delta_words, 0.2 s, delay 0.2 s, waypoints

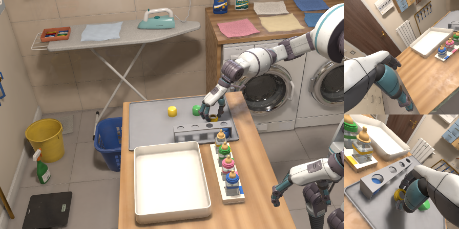R 132 1208 1570, 1 100 1, -92 1 -39, 42, tips 21 27 153, 30 89 155, 5 89 155. L 324 916 771, 0 100 -1, 99 0 -13, 119, tips 21 14 152, 30 -130 154, 6 -130 154. Base. Camera 1268, -4 60 80, 100 6 0

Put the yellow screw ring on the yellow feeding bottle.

R right 3 up 58 near 30 ccw 10 close 14t501516497i500489498m500494498 L left 1 tipaway 0 B500500500
